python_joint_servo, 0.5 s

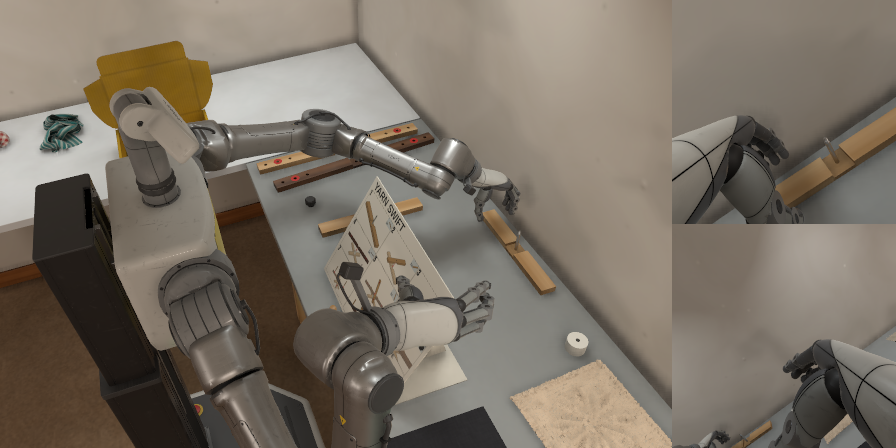R joints 12 62 55 130 -95 91 -93, 423 -370 455, 53 73 -43, 81 -59 0, 104, tips 9 -10 133, 25 112 135, 7 113 135, -11 113 131. L joints 67 31 -67 75 39 -58 65, 830 72 82, 8 -9 -99, -99 5 -9, 64, tips 12 -11 134, 25 -91 135, 7 -91 135, -12 -92 131. Torso joints 690. Base. Camera 122 -864 1125, 20 70 -69, 94 -33 -6
right.servo_j([0.207, 1.087, 0.962, 2.263, -1.663, 1.591, -1.624])
right.gripper.move(0.104)
right.move_thumb(0.009, -0.010, 0.133)
right.move_index(0.025, 0.112, 0.135)
right.move_middle(0.007, 0.113, 0.135)
right.move_ring(-0.011, 0.113, 0.131)
left.servo_j([1.163, 0.540, -1.175, 1.307, 0.672, -1.008, 1.134])
left.gripper.move(0.064)
left.move_thumb(0.012, -0.011, 0.134)
left.move_index(0.025, -0.091, 0.135)
left.move_middle(0.007, -0.091, 0.135)
left.move_ring(-0.012, -0.092, 0.131)
torso.move(0.690)
base.move(0.000, 0.000, 0.000)

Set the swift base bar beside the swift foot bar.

right.servo_j([0.208, 1.087, 0.962, 2.265, -1.662, 1.591, -1.622])
left.servo_j([1.186, 0.369, -1.192, 1.015, 0.710, -0.916, 1.085])
left.gripper.move(0.065)
left.move_middle(0.007, -0.092, 0.135)
